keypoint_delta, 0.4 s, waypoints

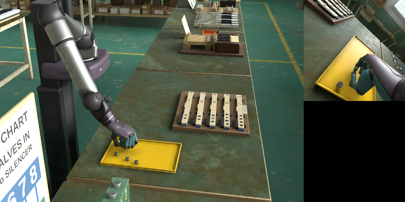R -105 790 1249, 0 100 0, 99 0 -16, 2, tips 18 33 106, 18 57 108, 7 44 69, -10 40 61, -21 40 55. Base. Camera 1621, 0 42 91, 100 0 0

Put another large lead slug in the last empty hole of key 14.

R556458520505501499496501500t500505497i501493496m500500497r500501496l500501497
